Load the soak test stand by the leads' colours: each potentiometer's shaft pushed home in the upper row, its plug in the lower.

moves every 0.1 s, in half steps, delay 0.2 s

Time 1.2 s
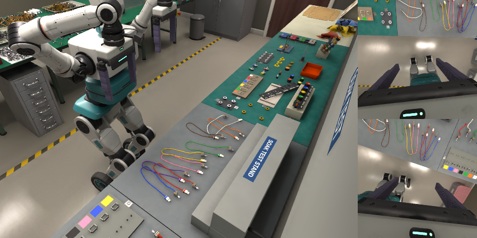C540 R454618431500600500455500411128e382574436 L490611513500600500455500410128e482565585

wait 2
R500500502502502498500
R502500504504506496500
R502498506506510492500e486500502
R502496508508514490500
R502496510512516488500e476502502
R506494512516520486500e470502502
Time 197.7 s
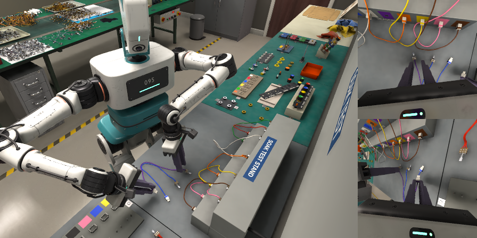C540 R480691377552575541456564437011e375630374 L509693405519598494468501405027e549607458

hold
hold
hold
L502514500
L506526498500498500500
L508528498
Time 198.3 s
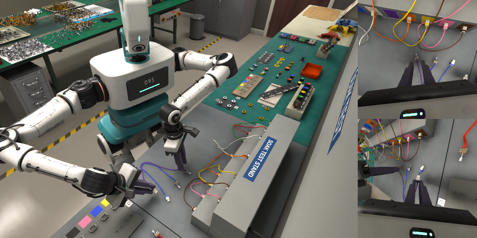C540 R480691377552575541456564437011e375630374 L510695405519598495470501405027e549608458

L506526498
L504524500
L504520500
L504516500500498500500
L504512498e498502498
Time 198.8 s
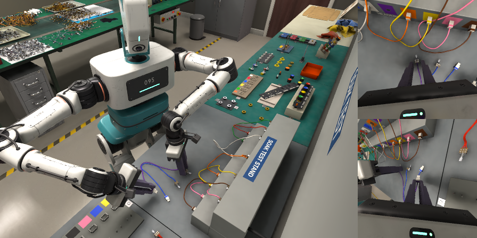C540 R480691377552575541456564437011e375630374 L512702405519598495471501404027e550612458

Le498496500
hold
hold
L500502500500500500473
hold
hold
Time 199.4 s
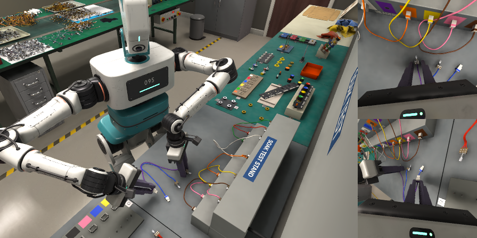C540 R480691377552575541456564437011e375630374 L512703404519598495471501404027e550612457

hold
hold
hold
L500496502
L496476504
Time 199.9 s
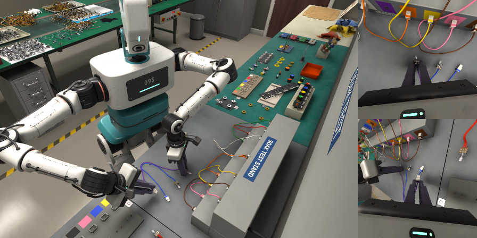C540 R480691377552575541456564437011e375630374 L512703404519598495471501404014e550612457

R500496502 L492450506
R494478506496500502500 L482430514500504500500
R488456512494500504500 L474416524500506500500
R484434518490500508500 L470410530500508500500e494446520
R482418522488500510500 L466408532502510500500e490446520
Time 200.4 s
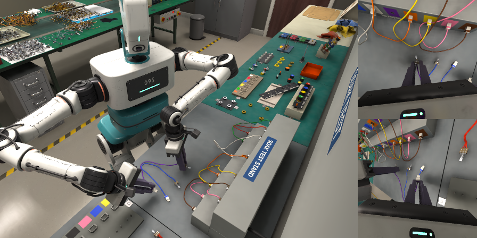C540 R480688378551577539455562436011e373628375 L509691407519598495469501405014e550604460

R480410524488500510500 L464408534502512500500e488452520
R484412524488500510500e502466502 L470412532502512500500e492456522
R514426516486500510500 L498424522500510500500
R548448506486498510500 L530444508500510500500
R578480494488498510500 L564482488502512500500
